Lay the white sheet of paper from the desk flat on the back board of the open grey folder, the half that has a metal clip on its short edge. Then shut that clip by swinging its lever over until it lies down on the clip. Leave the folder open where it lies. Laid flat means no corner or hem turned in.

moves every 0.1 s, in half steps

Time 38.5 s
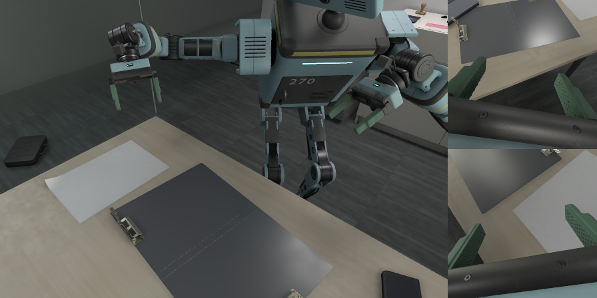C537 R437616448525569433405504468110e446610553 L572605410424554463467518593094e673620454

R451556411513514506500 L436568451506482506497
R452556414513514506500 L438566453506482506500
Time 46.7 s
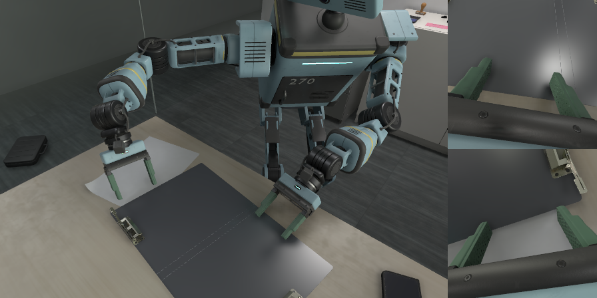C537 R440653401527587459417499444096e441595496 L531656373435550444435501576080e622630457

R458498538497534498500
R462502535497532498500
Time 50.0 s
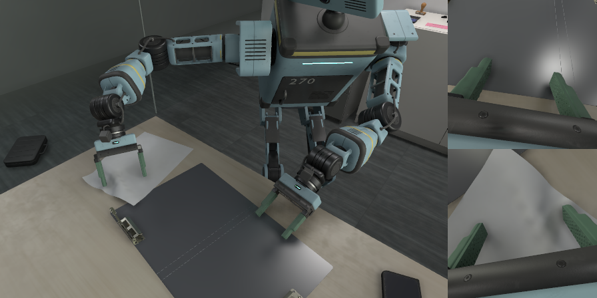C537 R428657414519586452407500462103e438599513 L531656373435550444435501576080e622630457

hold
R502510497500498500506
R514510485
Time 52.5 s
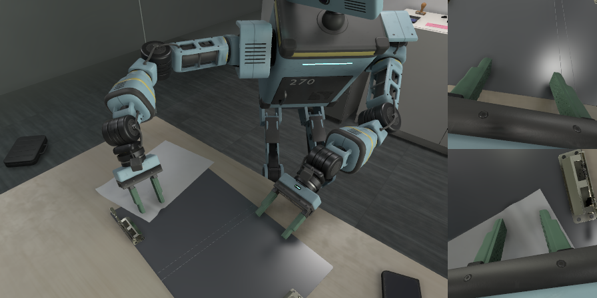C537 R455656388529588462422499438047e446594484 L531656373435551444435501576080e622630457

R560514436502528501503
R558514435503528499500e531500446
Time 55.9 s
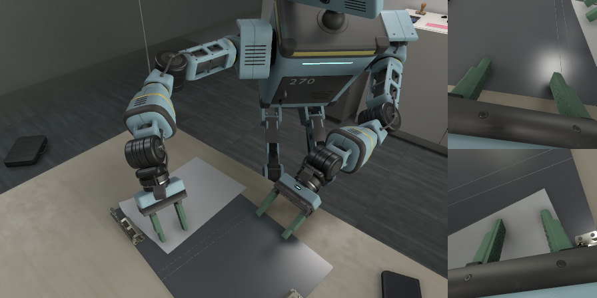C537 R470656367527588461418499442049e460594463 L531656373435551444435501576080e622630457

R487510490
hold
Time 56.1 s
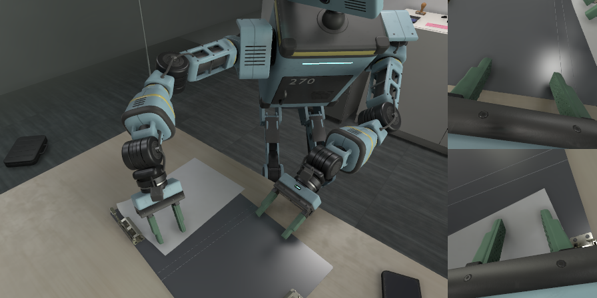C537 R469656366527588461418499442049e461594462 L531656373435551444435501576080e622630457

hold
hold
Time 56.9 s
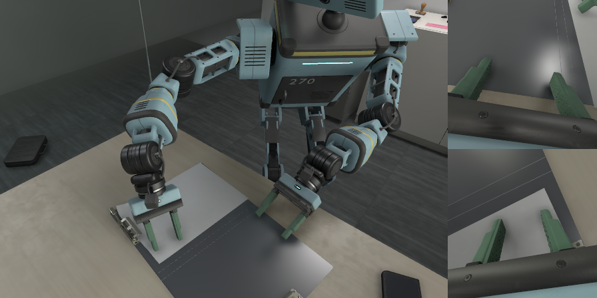C537 R468656360523588459413499450049e467595457 L531656373435551444435501576080e622630457

R503512488
R500512496503502499500
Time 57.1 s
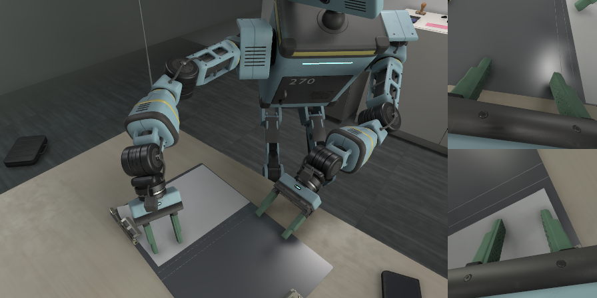C537 R468656358522588458412499452049e468595456 L531656373435551444435501576080e622630457

hold
R500512500
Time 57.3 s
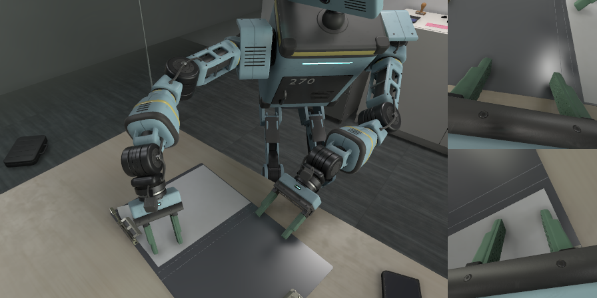C537 R468656358522588458412499452049e469595456 L531656373435551444435501576080e622630457

R500508500
R500484500
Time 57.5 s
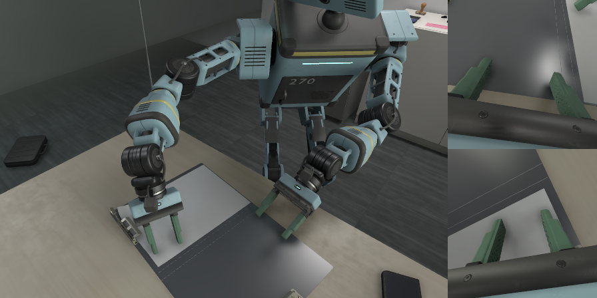C537 R468656358522588459412499452050e468595456 L531656373435550444435501576080e622630457

R496460502501500498490e491486511
R472454523500500500487
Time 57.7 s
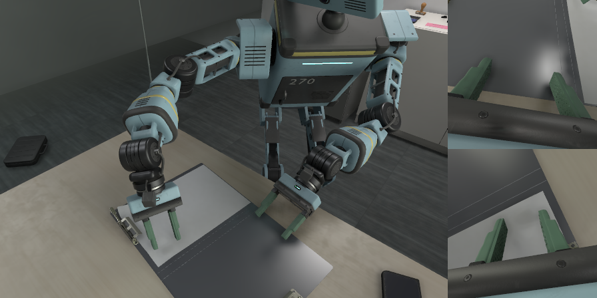C537 R467651359522588459412500452038e468594456 L531656373435550444435501576080e622630457

R443466547500500500480
R431474556
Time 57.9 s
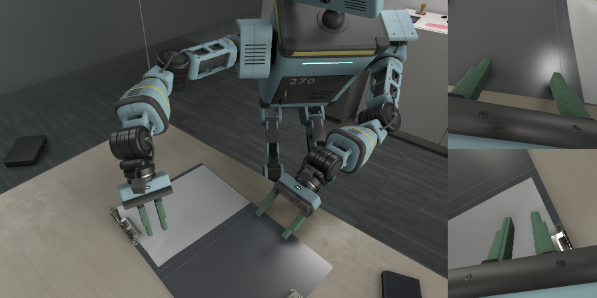C537 R460647365522588458412500452024e462592461 L531656373435550444435501576080e622630457

R430480558501500498491
R429484555497498498500
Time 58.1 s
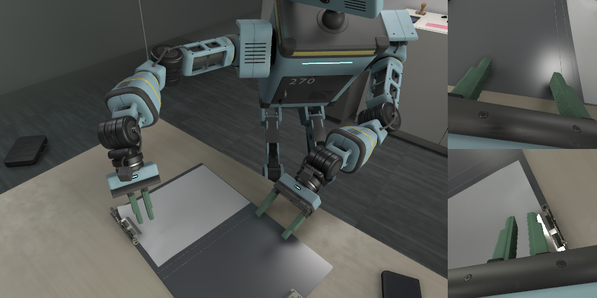C537 R452645371522588458412500452015e457590467 L531656373434550444435501576080e622630457

R427488551491496495494
R423496549486494492500
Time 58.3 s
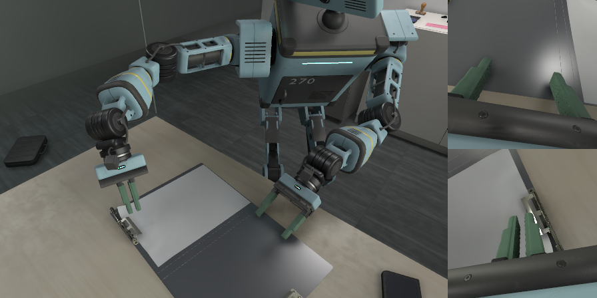C537 R444644377525586455413500451009e453591473 L530656373434550444435501576080e622630457

R423500545485494491491
R422504544485494491500
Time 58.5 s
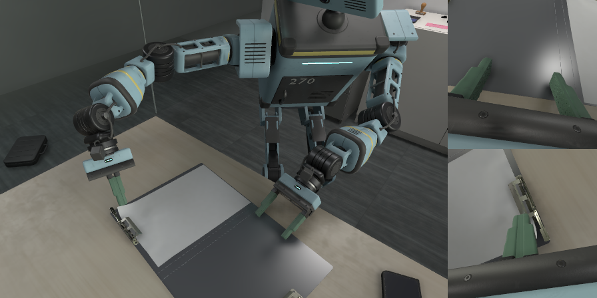C537 R436644382529582451414500449000e449592479 L531656373435550444435501576080e622630457

R426510541485494491500
R434528535488496493500
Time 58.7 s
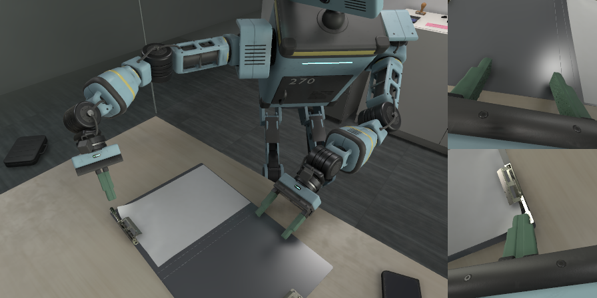C537 R428646386533578447415500447000e448594481 L531656373435550444435501576080e622630457

R449544523493498496500
R478548505
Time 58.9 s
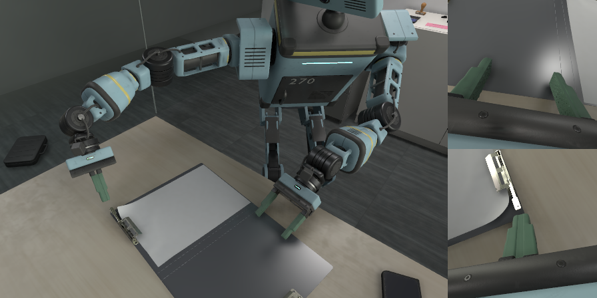C537 R423651388534577446415500447000e448597481 L531656373435550444435501576080e622630457

R502540489e514510478
R513524482e511502478
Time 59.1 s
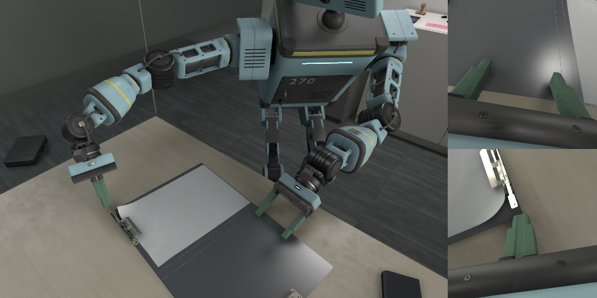C537 R424654387535577446416500446000e449599478 L530656373435550444435501576080e622630457

R515514483e508496486
R511508486e507500493
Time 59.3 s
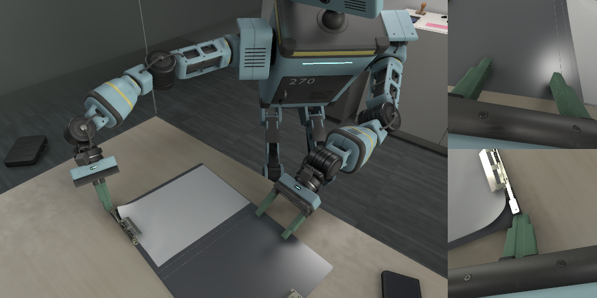C537 R426655385534577446415500447000e450598477 L530656373434550444435501576080e622630457

R509502489
R505492491
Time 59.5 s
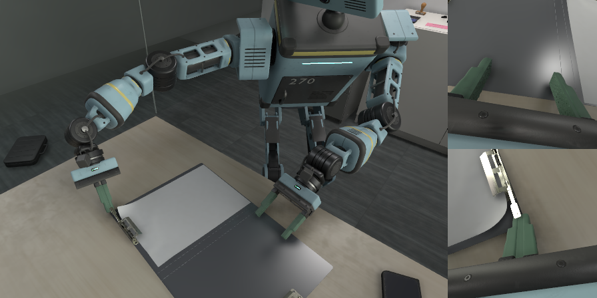C537 R426655384534577446416500447000e451599476 L531656373435550444435501576080e622630457

R504482493
R508476491
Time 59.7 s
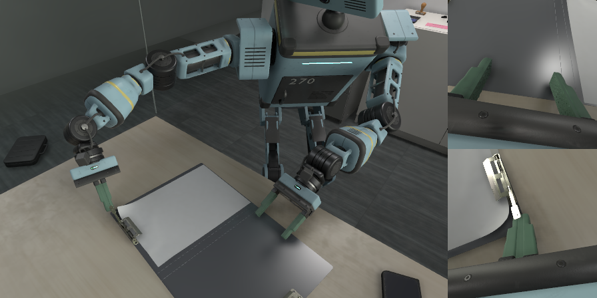C537 R427653383534577446415500447000e451598476 L531656373435550444435501576080e622630457

R513472487
R518468478
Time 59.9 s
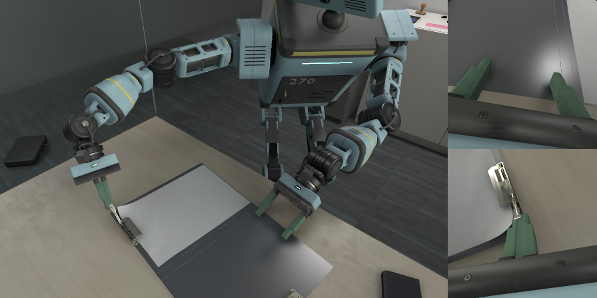C537 R428649382534577446415500447000e451596476 L531656373435550444435501576080e622630457

R524470472
R529476468
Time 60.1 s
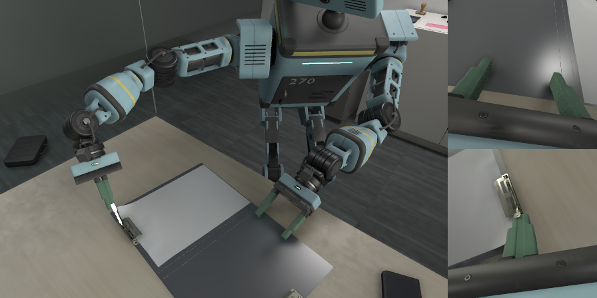C537 R431646379534577446415500447000e452595474 L531656373435550444435501576080e622630457

R535484463
R537492459
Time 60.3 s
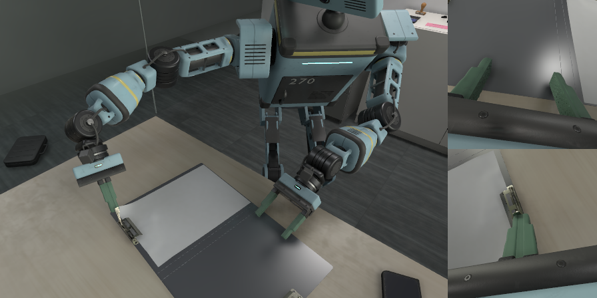C537 R435645375534577446416500447000e454594471 L531656373435550444435501576080e622630457

R537500459
R533508462
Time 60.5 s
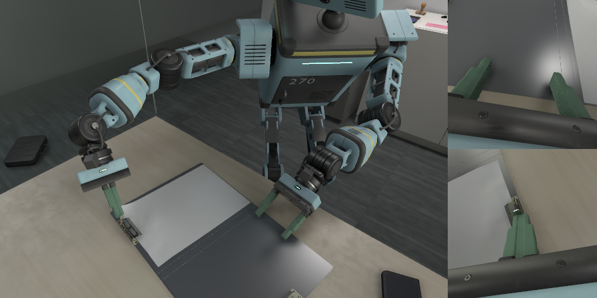C537 R439645371534577446415500447000e456594468 L531656373435550444435501576080e622630457

R531516465
R525524471
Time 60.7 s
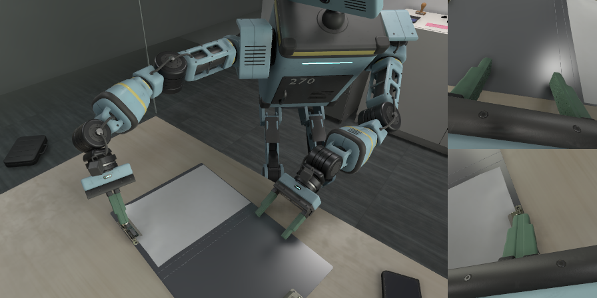C537 R442647367534577446416500446000e459595464 L531656373435550444435501576080e622630457

R518528478
R512532484
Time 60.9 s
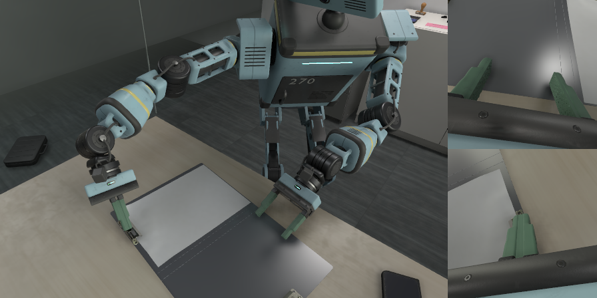C537 R444649365534577446415500447000e462597462 L531656373435550444435501576080e622630457

R508530491
R503520495
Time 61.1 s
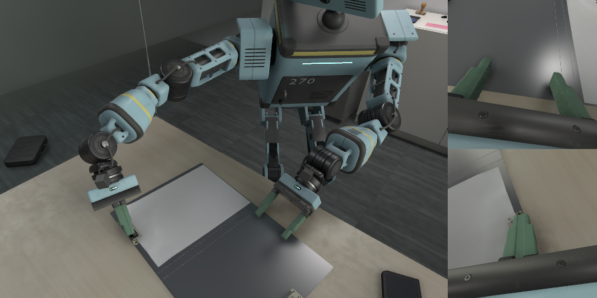C537 R445652364534577446415500447000e463599460 L531656373435550444435501576080e622630457

hold
hold
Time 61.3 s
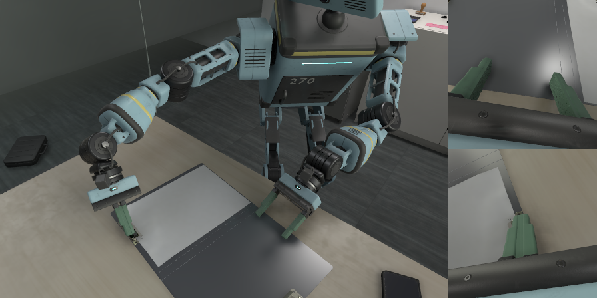C537 R445652364534577446415500447000e464599460 L531656373435550444435501576080e622630457

hold
R498466503 L510468504
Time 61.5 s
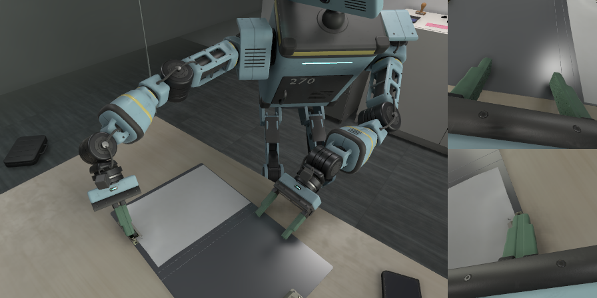C537 R445652364534577446415500447000e464599460 L531656373435551444435500576080e622630457

R494430510500500500538 L521428508503500499511
R484414526 L539410517
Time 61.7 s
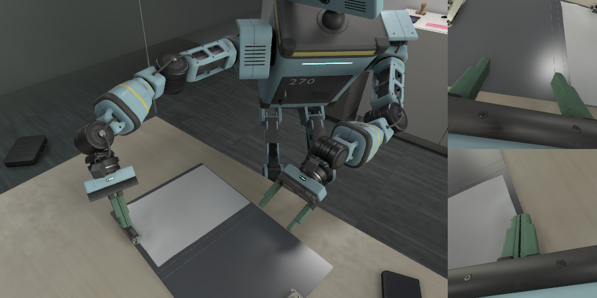C537 R444643366534577445415500447007e461594463 L534646374435551444435500576090e626629456

R478420543500500500540 L558424528501500498516
R471426551500500500540 L567432532
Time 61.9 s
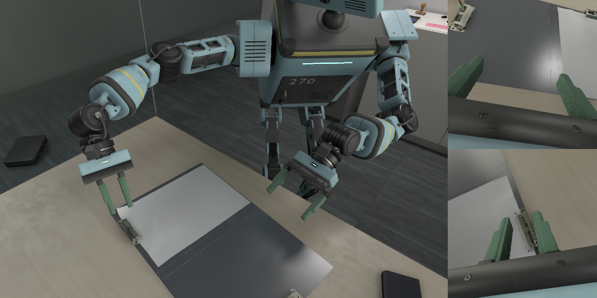C537 R441634371534577445415500447036e456589469 L540639378435552444435500576100e634629454

R470432552500500500540 L569434533500500500510
R471432555500500500540 L571436534
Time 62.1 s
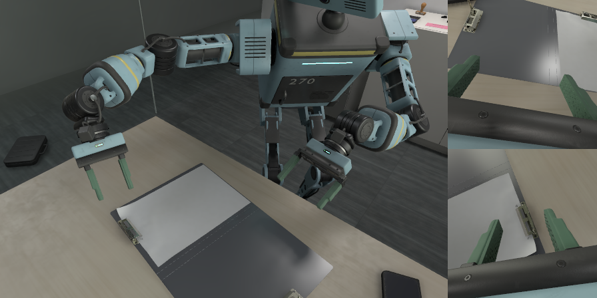C537 R438627377534576445415500447065e452585475 L548632382435551444435500576110e642629453

R473436552500500500540 L566440531
R483462532503500499538 L540462520
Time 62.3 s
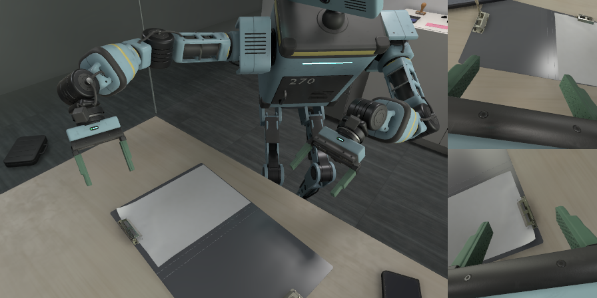C537 R435621382534576445415499447094e449583481 L555625385435551444435500576110e649629453

L513488506
R501502498500498500500 L501502498
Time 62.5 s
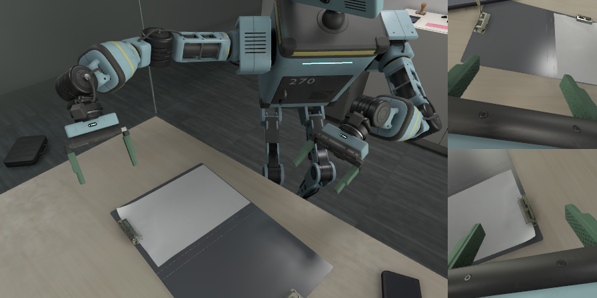C537 R435620382534577446415500447110e449582481 L555625385435551444435500576110e651628453

hold
hold
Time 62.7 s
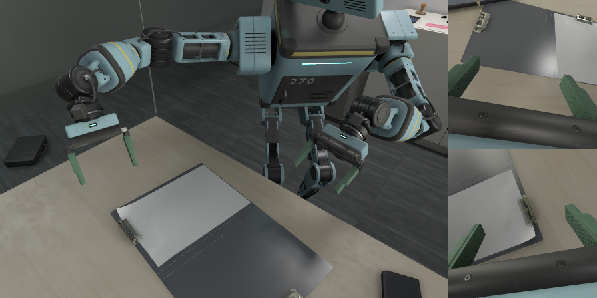C537 R435620382534577446416500446110e449582482 L555625385435551444435500576110e651628453

hold
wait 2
R501500498
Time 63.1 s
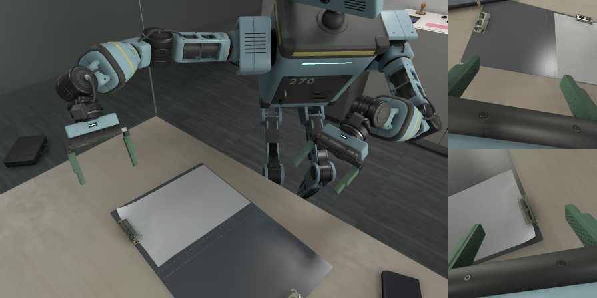C537 R435620382534577446416500446110e449582482 L555625385435551444435500576110e651628453

hold
hold
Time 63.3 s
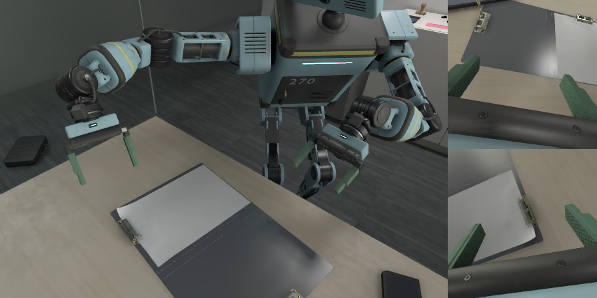C537 R435620382534577446416500446110e449582481 L555625385435551444435500576110e651628453

hold
hold
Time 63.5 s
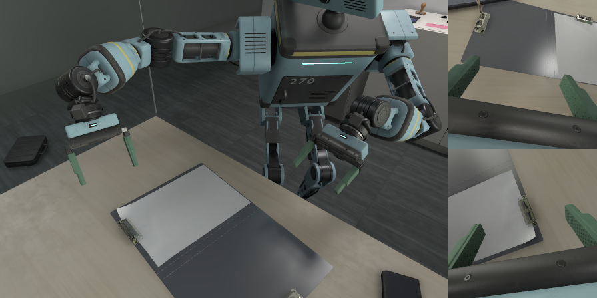C537 R435620382534577446416500446110e449582481 L555625385435551444435500576110e651628453

hold
hold
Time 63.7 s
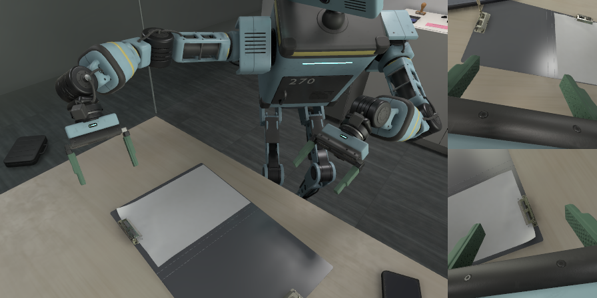C537 R435620382534577446416500446110e449582481 L555625385435551444435500576110e651628453

hold
hold
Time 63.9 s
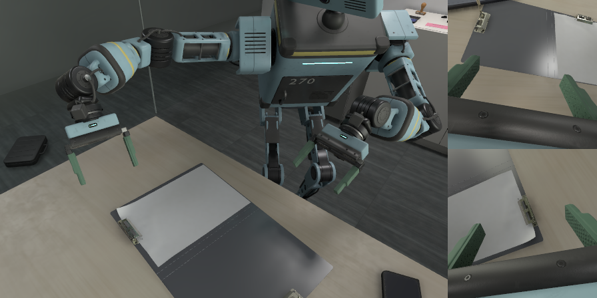C537 R435620382534577446416500446110e449582481 L555625385435551444435500576110e651628453

done
